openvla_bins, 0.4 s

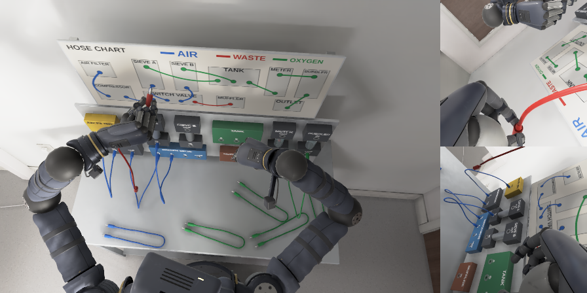R 88 40 961, 13 8 99, -94 -32 15, 26, tips 15 19 124, 15 75 125, 6 44 74, -10 40 66, -22 39 59. L -166 -99 754, 29 -87 40, -96 -26 13, 1, tips 14 -34 124, 16 -56 126, 6 -45 63, -10 -43 56, -22 -42 51. Base. Camera 1442, -1 -42 -91

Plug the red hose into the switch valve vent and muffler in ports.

133 140 126 136 97 57 69 128 128 128 128 128 128 128 128 128 128 128 128 128 128 128 128 128 128 128 128 128 0 129 128 128 128 128 128 128 128 128 128 128 128 128 128 128 128 128 128
